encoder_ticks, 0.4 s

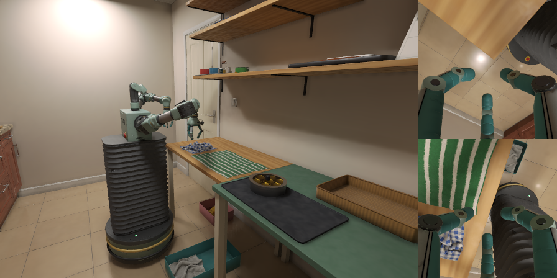R joints 131 59 -114 125 -101 107 41, 368 -285 181, 0 0 -100, -97 24 0, 45, tips 0 -31 146, 26 16 147, -27 15 147. L joints 138 56 -124 126 -96 99 -81, 369 281 176, 0 0 -100, -36 -93 0, 43, tips 0 30 147, 25 -14 147, -25 -15 147. Torso joints 261. Base. Camera -319 -1680 546, 49 84 -24, 86 -50 1
3535,2724,752,3473,896,3267,2517,45,0,-31,146,26,16,147,-27,15,147,3613,2688,632,3477,956,3170,1123,43,0,30,147,25,-14,147,-25,-15,147,261,0,0,2048

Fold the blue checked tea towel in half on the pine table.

3487,2672,773,3464,901,3224,2577,45,0,-30,146,26,15,146,-27,15,146,3559,2639,670,3472,956,3133,1396,45,0,31,147,27,-15,147,-27,-16,147,261,0,0,2048
